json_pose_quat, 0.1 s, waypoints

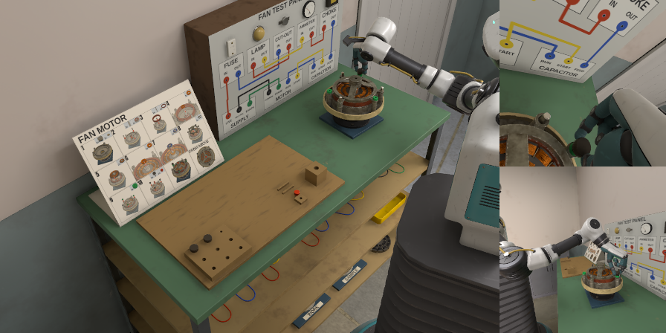R 470 -618 155, 1 0 -100, 60 -80 0, 2, tips -2 34 122, 18 58 124, 6 43 66, -10 40 59, -21 40 53. Base. Camera 93 905 1098, 36 -65 -67, -89 -45 -4
{"arm": {"position": [0.470, -0.618, 0.155], "rotation": [0.001, 0.949, 0.314, 0.003], "gripper": 0.002, "thumb": [-0.002, 0.034, 0.122], "index": [0.018, 0.058, 0.124], "middle": [0.006, 0.043, 0.066], "ring": [-0.010, 0.040, 0.059], "little": [-0.021, 0.040, 0.053]}, "base": [0.000, 0.000, 0.000]}

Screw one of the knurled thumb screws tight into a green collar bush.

{"arm": {"position": [0.469, -0.618, 0.156], "rotation": [0.002, 0.979, 0.202, 0.002], "gripper": 0.000, "thumb": [0.028, 0.069, 0.106], "index": [0.021, 0.031, 0.110], "middle": [0.006, 0.044, 0.063], "ring": [-0.010, 0.042, 0.057], "little": [-0.021, 0.040, 0.052]}}
